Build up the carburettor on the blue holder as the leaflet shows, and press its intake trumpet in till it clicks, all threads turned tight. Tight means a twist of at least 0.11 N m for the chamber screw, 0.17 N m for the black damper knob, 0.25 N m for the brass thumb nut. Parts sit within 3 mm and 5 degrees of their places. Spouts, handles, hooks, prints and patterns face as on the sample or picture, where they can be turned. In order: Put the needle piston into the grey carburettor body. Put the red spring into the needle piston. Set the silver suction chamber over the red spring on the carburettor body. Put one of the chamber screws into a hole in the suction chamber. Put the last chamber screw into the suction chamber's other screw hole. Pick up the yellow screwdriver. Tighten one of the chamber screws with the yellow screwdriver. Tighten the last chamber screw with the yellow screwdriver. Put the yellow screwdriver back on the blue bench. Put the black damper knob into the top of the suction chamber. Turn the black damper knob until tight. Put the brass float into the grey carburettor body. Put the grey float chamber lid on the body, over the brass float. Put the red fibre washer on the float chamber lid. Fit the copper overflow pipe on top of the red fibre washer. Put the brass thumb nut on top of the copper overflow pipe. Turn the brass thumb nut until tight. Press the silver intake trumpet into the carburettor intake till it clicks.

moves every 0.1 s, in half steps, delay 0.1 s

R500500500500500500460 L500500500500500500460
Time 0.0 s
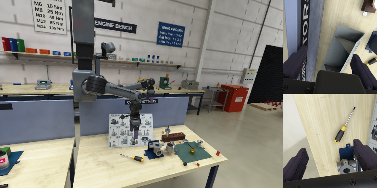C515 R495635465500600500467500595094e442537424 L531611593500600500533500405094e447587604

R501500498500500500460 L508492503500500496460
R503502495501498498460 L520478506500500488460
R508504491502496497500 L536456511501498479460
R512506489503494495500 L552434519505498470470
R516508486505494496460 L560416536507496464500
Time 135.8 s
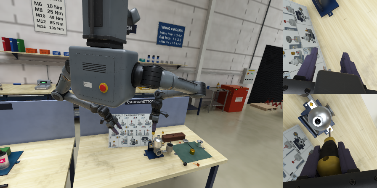C515 R536637492500600500468500405035e589538450 L466650496558581509469532410050e348577499

R500504500500614500500
R500504500500614500500
R501504498500614500500e500512493
R501504498500616500500
R501504498500614500500
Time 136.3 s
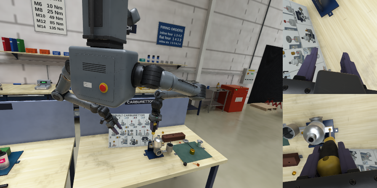C515 R536637492500600500402500483035e588541448 L466650496558581509469532410050e348577499

R501504498500606500500
R501504498500566500500
R500504500500524500500
hold
hold
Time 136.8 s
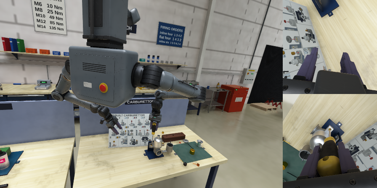C515 R536637492500600500405500532035e588544447 L466650496558581509469532410050e348577499

R500496500e502488504
R500490500500494500500e503474509
R500490500500454500500e502474511
R500494500500410500500e501480510
R501498498500392500500
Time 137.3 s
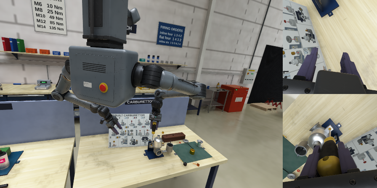C515 R536635492500600500400500498035e589539449 L466650496558581509469532410050e348577499

R500498500500390500500
R500500500500388500500e499486509
R499500502500388500500
R500500500500388500500
R498500499500388500500e500486507
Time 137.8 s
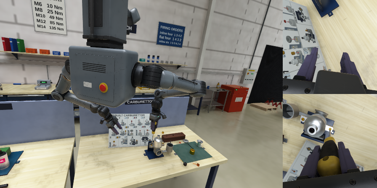C515 R536635492500600500454500411035e589536451 L466650496558581509469532410050e348577499

R500498500502388501500
R500498500500388500500e498482511
R500500500500388500500
R500500500500388500500
R501500498500388500500
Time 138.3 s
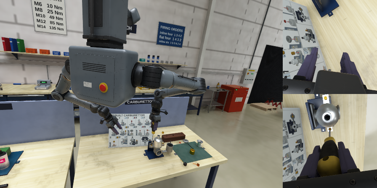C515 R536635492500600500556500417035e588532453 L466650496558581509469532410050e348577499

R500500500500388500500
R500500500500388500500
R500498500502388501500
R501498498500390500500
R501500498500390500500
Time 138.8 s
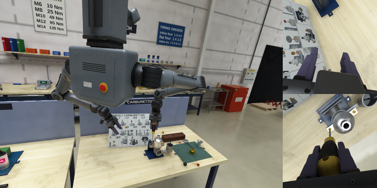C515 R536635491500600500600500509035e588529454 L466650496558581509469532410050e348577499

R499500502500388500500e497480512
R500500500500388500500
R502498501500388500500
R500500500500396500500
R500508500500436500500
